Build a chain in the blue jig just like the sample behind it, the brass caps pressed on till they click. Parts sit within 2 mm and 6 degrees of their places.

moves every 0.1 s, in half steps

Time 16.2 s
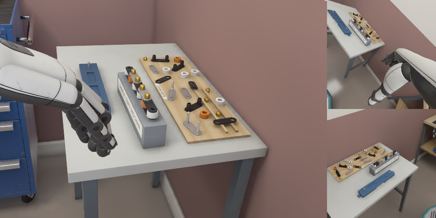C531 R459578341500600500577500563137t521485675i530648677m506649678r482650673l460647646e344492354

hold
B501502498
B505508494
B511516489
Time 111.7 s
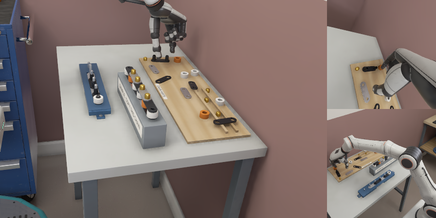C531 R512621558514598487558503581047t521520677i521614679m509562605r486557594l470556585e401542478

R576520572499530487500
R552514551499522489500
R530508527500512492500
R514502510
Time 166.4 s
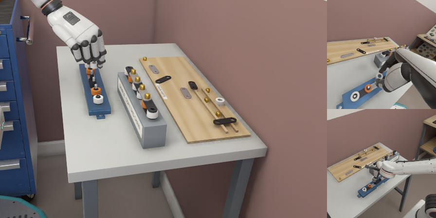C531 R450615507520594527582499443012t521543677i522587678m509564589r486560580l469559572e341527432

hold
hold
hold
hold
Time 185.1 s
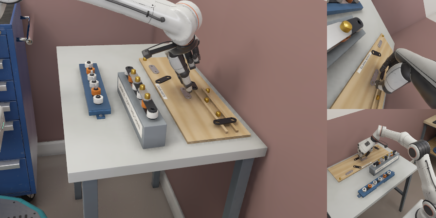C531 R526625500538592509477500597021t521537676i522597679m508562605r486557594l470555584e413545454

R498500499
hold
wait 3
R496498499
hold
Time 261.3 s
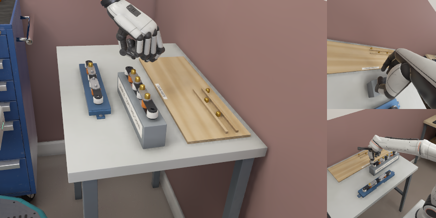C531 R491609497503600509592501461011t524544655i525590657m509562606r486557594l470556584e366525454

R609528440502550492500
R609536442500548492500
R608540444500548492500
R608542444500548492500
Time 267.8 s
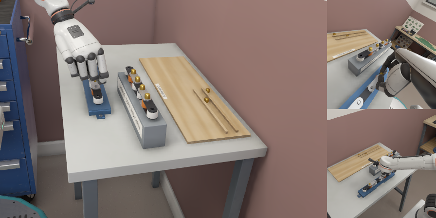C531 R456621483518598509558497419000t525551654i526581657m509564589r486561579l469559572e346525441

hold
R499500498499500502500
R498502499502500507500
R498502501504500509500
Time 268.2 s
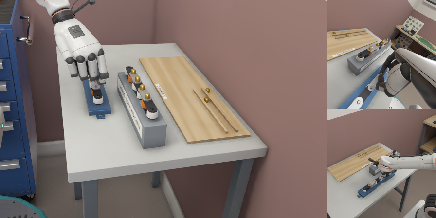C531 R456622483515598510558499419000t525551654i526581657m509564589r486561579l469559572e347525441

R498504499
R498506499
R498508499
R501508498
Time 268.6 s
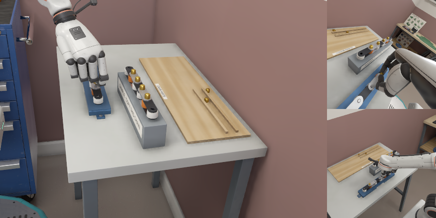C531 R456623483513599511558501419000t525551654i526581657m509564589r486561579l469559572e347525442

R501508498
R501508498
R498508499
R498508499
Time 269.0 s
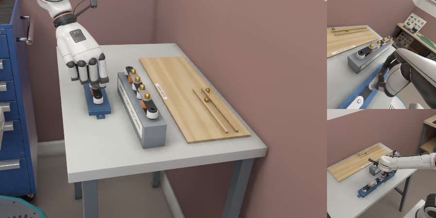C531 R456625483513599511558501419000t525551654i526581657m509564589r486561579l469559572e348525442

hold
hold
hold
Rt501506498i501494497
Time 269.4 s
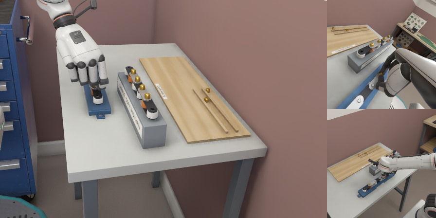C531 R456626483513599511558501419000t525551654i526581657m509564589r486561579l469559572e348525442

Rt500502499i500498499
Rt500499500i500501500
Rt500499500i500501500
Rt500498500i500502500
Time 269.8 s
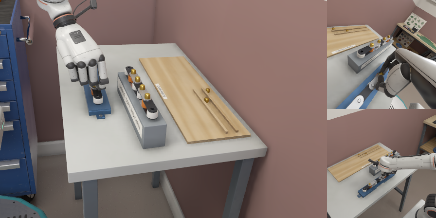C531 R456626483513599511558501419003t525549654i526583657m509564589r486561579l469559572e348525442

Rt500497500i500502500
hold
Rt500499500i500502500m500500502r500499501l500499501
R501498498m500499508r500496504l501498505
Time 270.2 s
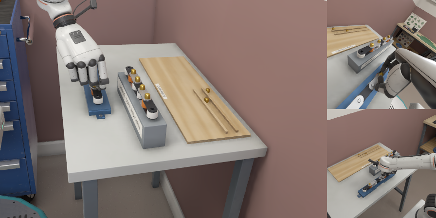C531 R456626483513599511558501419007t525547654i526586657m509564590r486560580l468558573e348525442

R501492498499500502500i499501499m500499508r500497509
R501486498497500503500m500500509l501498508
R501484498494500509500m499499508r500500504
R502488499491500512500m500498506r500500503l501499505
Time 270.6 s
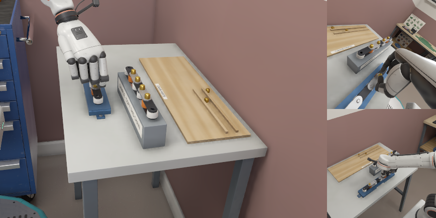C531 R456623483509599508558501419006t525547654i525586656m509562602r486558589l469556582e349525443

R504488501488500515500m500500503r500500503
R504490501486500515500m500501502r500500503l501500502
R502494501491500510500r500500503
hold
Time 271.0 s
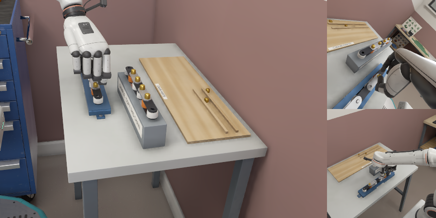C531 R456621483500600500558500419006t525547654i525587656m509562605r486557593l470555584e355524447

hold
hold
R501500498t499503500i500497500
R501502498t500505500i501495500
R501504498
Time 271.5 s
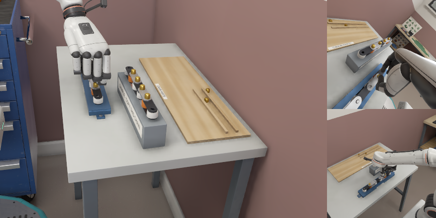C531 R456622483500600500558500419000t524551654i526583657m509562605r486557593l470555584e355524448

R501504498t500503500i500495500
R499508498t500502500i500495500
R498514499t500502500i501495500
R500516500t500503501i501495500
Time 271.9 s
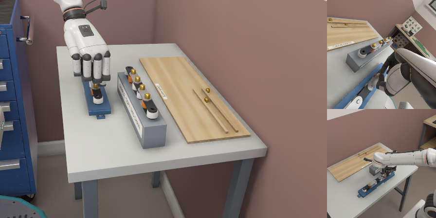C531 R456623483500600500558500419000t524554653i526579657m509562605r486557593l470555584e355524448

R499518498i500499500
R499518498
R499516498t500501502
R499500498
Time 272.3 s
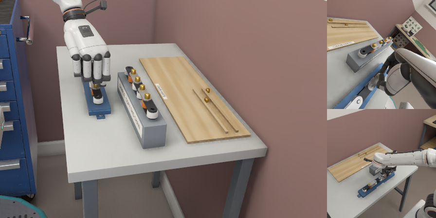C531 R456623483500600500558500419000t524556653i526579657m509562605r486557593l470555584e355524448

R499486498
R499484498t500503501
Rt500501499i500498499
Rt501505497i501494497m500500497r500500497l500501498
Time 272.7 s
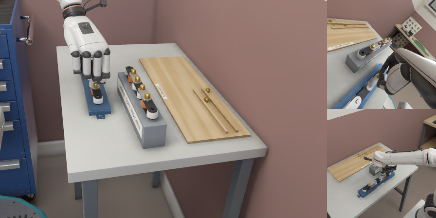C531 R456621482500600500558500419000t524558654i526578657m509562605r486557593l470555584e355524447

Rt502508496i502490495m500499495r500500496l501500496
R501498498t502508496i502491495m500500497l501500497
R502492499t501502498i501497498r500500499l501500499
R508482500t500492500i499507500m500500503r500500503l500500502
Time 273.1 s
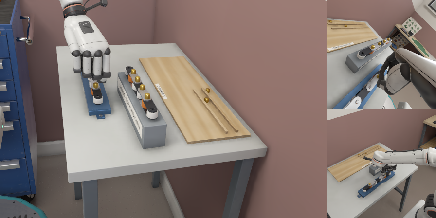C531 R456620482500600500558500419000t525558653i527575655m509562601r486557590l470556581e355524447

R525466500501502498500t499485502i498514501m500500503
R543448501501506496500t499486502i497514501m500500503r500500503l500500503
R567436504503508495500i498508501m500500502
R588434505503510495500
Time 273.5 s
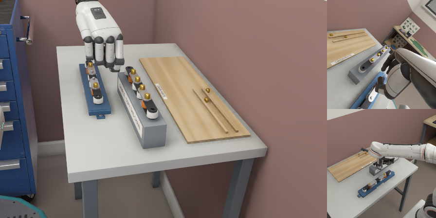C531 R468608483503600502554500416011t524543655i525590656m509562605r486557593l470556584e358524450

R602448505504512493500
R610472507503512490500
R616502506503512488500t500501500
R620526508503512488500
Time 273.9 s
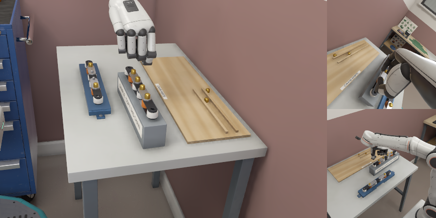C531 R492604485508600503546499411012t524543655i525590657m509562605r486557593l470556584e375527460

R618544507503512488500
R614552506503512488500
R612554505504512486500
R614554506504514486500
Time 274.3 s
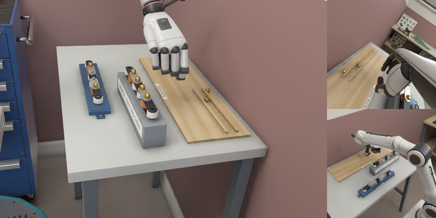C531 R518616487514599504537498407011t524544655i525590657m509562605r486557593l470556584e397536469

R610554507502512486500
R608554506502512486500
R589550507503510488500
R567542504503506490500
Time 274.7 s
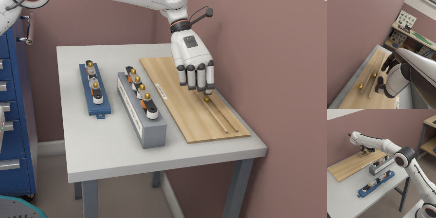C531 R540627488520598504529498404011t524544655i525590657m509562605r486557593l470556584e416553475

R541528503500504492500
R518516501
R504506501501500496500
hold
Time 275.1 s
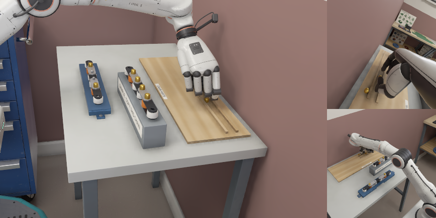C531 R544630489523597503527497404011t524544655i525590657m509562605r486557593l470556584e421558477

hold
hold
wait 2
R498496499
hold
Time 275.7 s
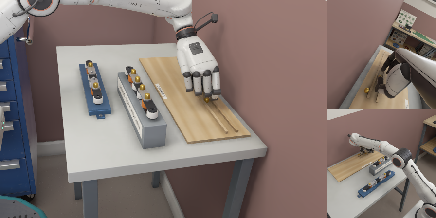C531 R544630489523597503527497404011t524544655i525590657m509562605r486557593l470556584e420558477

hold
hold
R499504498
R499512496499500502500
R499518496
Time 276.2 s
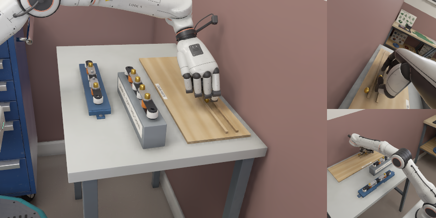C531 R544632488523597503527497404011t524544655i525590657m509562605r486557593l470556584e421558477

R499520498
R498516499
R498512499
hold
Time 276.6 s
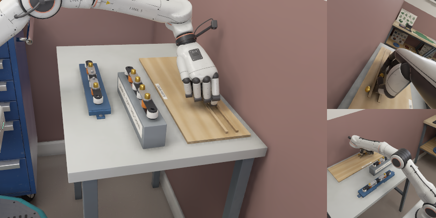C531 R544635488522597503527497404011t524544655i525590657m509562605r486557593l470556584e421559477

hold
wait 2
Rt500504500i500496500
hold
Rt500504500i500495500
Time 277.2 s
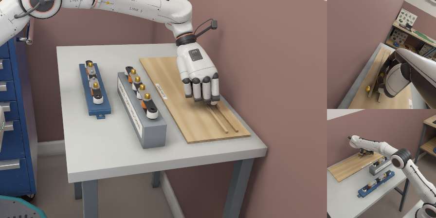C531 R544635488522597503527497404008t524546655i525588657m509562605r486557593l470556584e422559477

Rt500503500i500495500
Ri501495500
Rt500503500i501495500
Rt500503500i501495500
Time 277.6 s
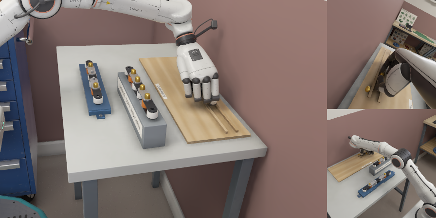C531 R544635488522597503527497404002t524549655i526582657m509562605r486557593l470556584e422559477

Rt500500499i500499499
Rt500502498i500497497m500500498r500500498l500500498
Rt501506497i501494496m500499495r500500496l501500496
Rt501507497i501493497r500500496
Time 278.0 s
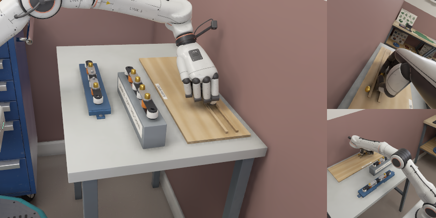C531 R544635488522597503527497404000t525550654i526581656m509561603r486557591l470556582e421559477

Rt501508497i501493497m500500495r500500496l501501496
Rt501505498i501495498m500500495r500500496l501501496
Rt500504499i500497499m500500496r500501496
Rm500500496r500501496l500501497
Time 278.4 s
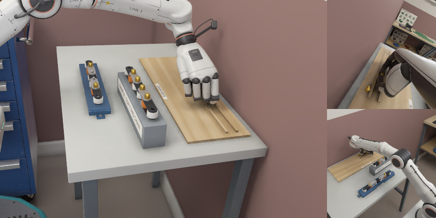C531 R544635488522597503527497404000t525550654i526580656m509561596r486557586l470557577e421559477

Rm500500496r499501496l500501497
Rm500501496l500501497
R499494498i501496498r499502498l500501498
R499486498m500502498r500502498
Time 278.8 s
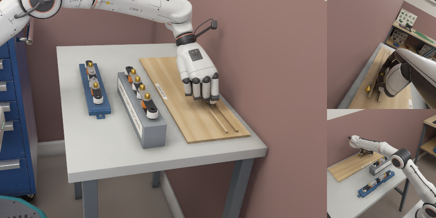C531 R544635488522597503527497404000t524550655i526581657m509562592r486558582l470558574e421559477

R490472499
R473456501500498500500
R448444502500494500500
R420438503500490500500r499501499
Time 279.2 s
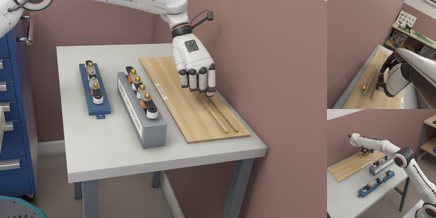C531 R538627489523597504530497405001t524550655i526581657m509563590r486560581l469559573e415552475

R399438506500490500500t501505497i501495497m500500499l500500499
R386442507500488500500t501506497i501494497
R382446508499488502500t501508497i501492497r500501499l500501499
R376448508499488504500t501508496i501492496
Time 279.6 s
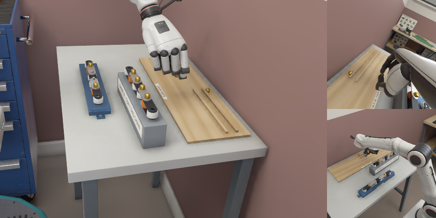C531 R515614491524597506538496408001t525550654i526580657m509563590r485560580l469559573e393534468

R374450507499486504500m500501499
R371454509499486502500t501509496
R371468509501486502500
R371492509501486504500
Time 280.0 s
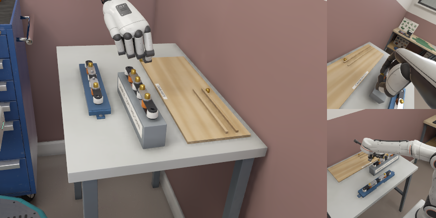C531 R487605493524597509548496412001t525550654i526580657m509564589r486561580l469560572e368525457

R376518506499488504500
R380542507499488504500
R393556506499488504500
R418560505501490504500
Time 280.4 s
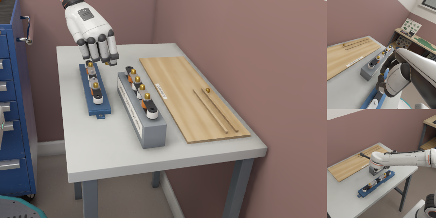C531 R464611495523597510555495417001t525550654i526580657m509564589r486561580l469560572e352524445

R443552503501494504500
R472534503
R491516502
R498506499t501508496r500501499
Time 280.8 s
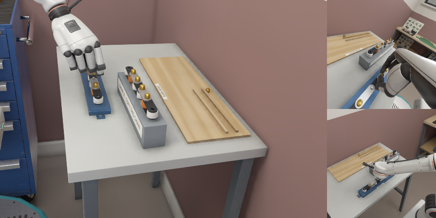C531 R453621496522597511558496419001t525550654i526580657m509564589r486561580l469560572e350525442

Rt500505498i501495498
Rt500504498i500497498
Rm500499501
Ri501497498r500499501l501499501
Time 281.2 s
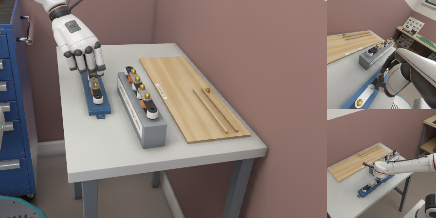C531 R453621495521597511558497419001t524550654i526581657m509564589r486562579l469560572e350525442

hold
R501500498
hold
hold
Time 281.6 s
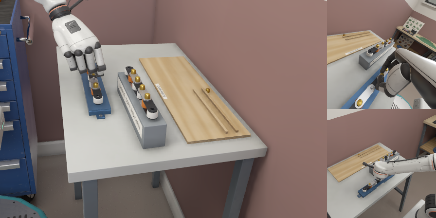C531 R453622495521597511558497419001t524550654i526581656m509563590r486560580l469559573e350525442

hold
R500502500501500498500
R500504500501500496500
R498506499
R498506499
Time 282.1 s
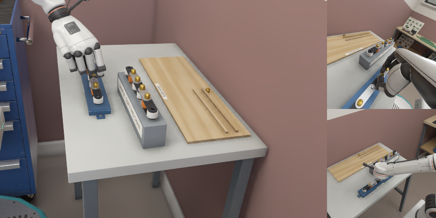C531 R453622496523597511558496419001t524550654i526581656m509563590r486560580l469559573e350525442

R501508498
R501510498
R499510498
R498508499
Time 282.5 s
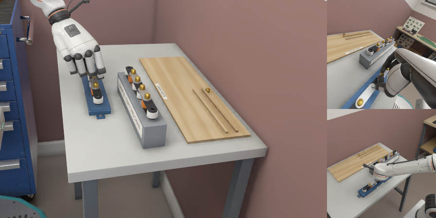C531 R453624496523597511558496419001t524550654i526581656m509563590r486560580l469559573e351524443

R500508500
hold
R501498498
hold
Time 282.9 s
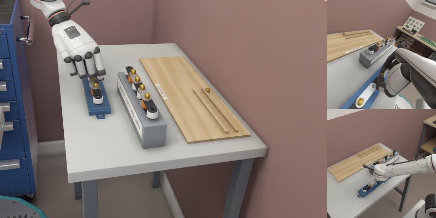C531 R453625496523597511558496419001t524550654i526581656m509563590r486560580l469559573e351524443

Rt501503499i500497499m500500501
Rt500501500i500499500
Rt500499500i500501500m500500499
Rm500500499
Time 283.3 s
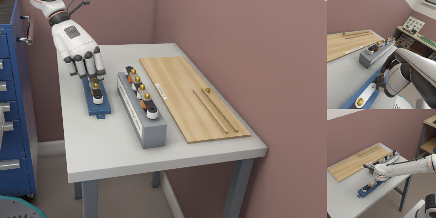C531 R453625496523597511558496419002t524550654i526582657m509563590r486560580l469559573e351524443

Rt500498500i500502500
Rt500498500i500502500
Ri500503500m500500502r500499501l500499501
Rm500499508r500499502l500499502
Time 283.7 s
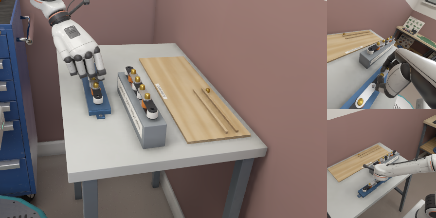C531 R453625496523597511558496419005t524548654i526584657m509563589r486560580l469559573e351524443

Ri499502500m500498510r500498509l501498508
R500496500499500502500m499499510r500498508l501498507
R500490500497500505500m499500507r500499504l501499503
R501486498495500511500m500500503r500500503l500500502
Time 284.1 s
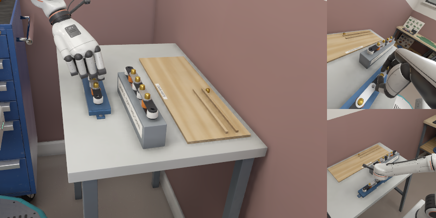C531 R453624496521597510558496419006t524547654i525587657m509561602r486558589l469556580e352524444

R501486498491500516500m500500503r500500503l500500502
R502488499487500524500l501499503
R502490501485500531500r500500503l501500502
R502494499489500524500m500501501l501500502
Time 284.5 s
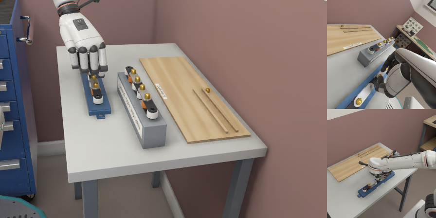C531 R453622495504600502559499419006t524547654i525587657m509561605r486558592l470555583e357524449

hold
hold
hold
Rt500501500i500498499
